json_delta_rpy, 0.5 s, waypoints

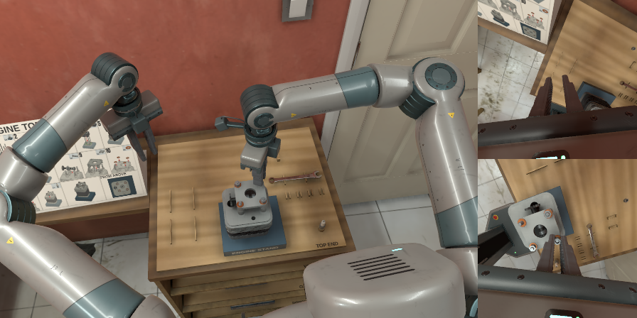R 494 69 237, 0 0 -100, 89 -46 0, 12. L 584 347 284, 0 0 -100, 54 -84 0, 22. Base. Camera -5 151 1017, 59 -4 -81, -12 -99 -4

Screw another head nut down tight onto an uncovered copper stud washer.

{"right": {"position": {"x": 0.2, "y": 0.4, "z": -2.0}, "rotation": {"roll": 0.0, "pitch": 0.0, "yaw": -22.5}, "grip": 0.00}, "base": {"forward": 0.0, "left": -0.1, "turn_left": 0.0}}
